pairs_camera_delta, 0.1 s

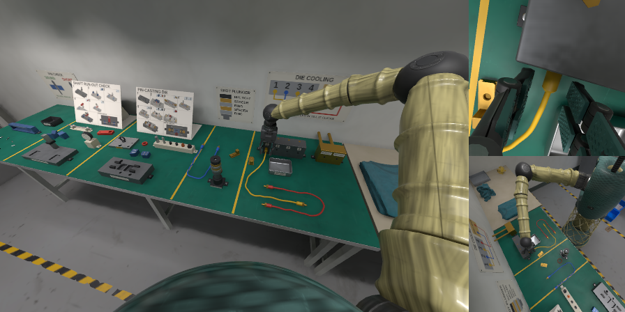R 182 -34 930, 1 73 68, 97 15 -18, 40. Base. Camera 673, 0 -73 -68

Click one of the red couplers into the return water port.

position x=+0 y=-10 z=-18 rotation rx=+2.0 ry=-1.1 rz=-1.0 | base forward=+0 left=+0 turn_left=+0.0
